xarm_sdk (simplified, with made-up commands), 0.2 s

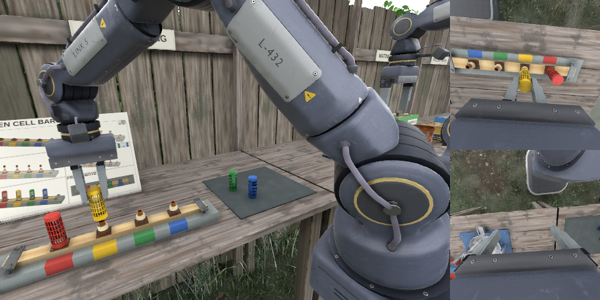R 279 -280 265, 0 0 -100, 0 100 0, 110. L 421 562 131, 0 0 -100, 0 100 0, 26. Base. Camera -71 500 339, 85 -44 -28, -47 -88 -3
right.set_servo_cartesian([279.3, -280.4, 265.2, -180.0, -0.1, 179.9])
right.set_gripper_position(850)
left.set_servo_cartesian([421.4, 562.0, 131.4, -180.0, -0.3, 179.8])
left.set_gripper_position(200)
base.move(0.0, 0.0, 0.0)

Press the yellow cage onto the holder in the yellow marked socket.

right.set_servo_cartesian([279.2, -280.2, 265.2, -180.0, -0.1, 179.9])
left.set_servo_cartesian([421.4, 561.8, 129.5, -180.0, -0.3, 179.8])
left.set_gripper_position(119)
base.move(-0.1, 0.0, 0.0)
